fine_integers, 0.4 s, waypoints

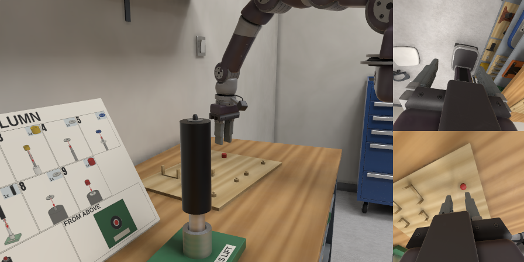R -140 -651 77, -2 -6 -100, -93 37 0, 32. L 381 157 232, 0 0 -100, 0 -100 0, 94. Base. Camera 879 -250 356, -88 -43 -22, -44 90 -2
-14025,-65068,7692,17338,-25586,608,3187,38082,15665,23193,-31404,2,15,9400,0,0,0

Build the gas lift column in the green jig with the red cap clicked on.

-15945,-65848,6672,17020,-25833,458,3187,38092,15679,23182,-31407,1,16,9400,6,-9,5
